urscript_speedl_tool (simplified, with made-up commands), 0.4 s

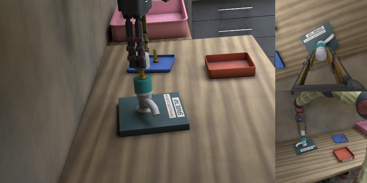R -26 382 1129, -1 100 0, -36 -1 -93, 41. Camera 559, -4 39 92, 100 9 0

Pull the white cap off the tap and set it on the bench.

speedl(in_tool([0.000, 0.001, -0.010, 0.00, 0.00, 0.00]), a=5)
rq_move(192)
